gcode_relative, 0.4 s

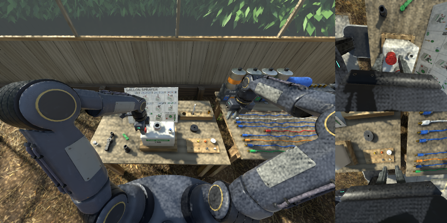R 438 -356 307, 0 1 -100, 0 -100 -1, 22. L 416 145 212, 1 1 -100, 100 -3 1, 41. Base. Head 0 49. Camera 51 -1 797, 66 0 -75, 0 -100 0

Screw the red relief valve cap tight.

T2 G91 G1 X0.0 Y-0.6 Z0.8 A-0.8 B0.1 C11.6 S0.0
